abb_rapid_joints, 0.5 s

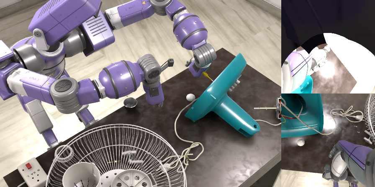R joints 136 -16 -86 62 -77 87 -76, 439 260 88, -61 39 -69, 65 -24 -72, 16, tips 17 25 106, 17 68 107, 6 44 74, -10 40 66. L joints -6 118 27 87 -85 96 96, 426 549 62, -18 85 -50, 36 53 77, 0, tips 54 -100 78, 23 -46 56, 5 -44 52, -13 -42 47. Torso joints 212. Camera 1203 -369 1143, -55 40 -73, 61 79 -3
T_ROB_R: MoveAbsJ [136.2,-16.0,-86.1,61.5,-77.3,86.6,-75.8], vmax, fine, tool0;
T_ROB_R: g_MoveTo 15.6;
T_ROB_R: Set_thumb [16.8,25.4,106.3];
T_ROB_R: Set_index [17.4,68.4,107.4];
T_ROB_R: Set_middle [6.3,43.5,73.9];
T_ROB_R: Set_ring [-9.9,40.0,66.1];
T_ROB_L: MoveAbsJ [-6.2,118.0,26.6,87.5,-85.1,95.7,96.0], vmax, fine, tool0;
T_ROB_L: g_MoveTo 0.0;
T_ROB_L: Set_thumb [54.3,-99.6,77.9];
T_ROB_L: Set_index [22.9,-46.0,56.0];
T_ROB_L: Set_middle [4.9,-43.8,51.9];
T_ROB_L: Set_ring [-12.5,-42.2,47.1];
Set_torso [212.5];

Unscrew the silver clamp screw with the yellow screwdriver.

T_ROB_R: g_MoveTo 15.4;
T_ROB_R: Set_thumb [16.9,25.6,105.7];
T_ROB_R: Set_index [17.6,68.6,107.9];
T_ROB_R: Set_middle [6.3,43.5,74.0];
T_ROB_R: Set_ring [-9.9,40.0,66.2];
T_ROB_L: MoveAbsJ [-8.3,109.8,33.0,75.0,-62.8,94.3,87.1], vmax, fine, tool0;
T_ROB_L: Set_thumb [54.9,-99.5,78.0];
T_ROB_L: Set_index [23.1,-48.1,55.1];
T_ROB_L: Set_middle [4.9,-47.6,52.5];
T_ROB_L: Set_ring [-13.1,-43.9,45.8];
